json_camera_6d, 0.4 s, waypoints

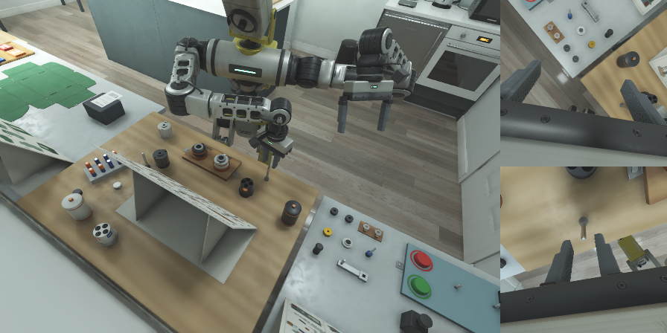R 69 -17 822, -7 65 75, -76 -52 38, 30. L 306 -107 653, 1 94 35, -98 7 -16, 110. Base. Camera 704, 7 -65 -75
{"right": {"position": [0.069, -0.017, 0.822], "rotation": [-0.644, 0.546, -0.536, -0.762, -0.524, 0.382], "gripper": 0.030}, "left": {"position": [0.306, -0.107, 0.653], "rotation": [0.175, 0.347, -0.921, -0.985, 0.072, -0.160], "gripper": 0.110}, "base": [0.000, 0.000, 0.000]}

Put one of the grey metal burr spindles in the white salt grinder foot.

{"right": {"position": [0.066, 0.007, 0.849], "rotation": [-0.644, 0.547, -0.535, -0.762, -0.524, 0.381], "gripper": 0.030}, "left": {"position": [0.306, -0.107, 0.654], "rotation": [0.175, 0.347, -0.921, -0.985, 0.072, -0.160], "gripper": 0.110}, "base": [0.000, 0.000, 0.000]}
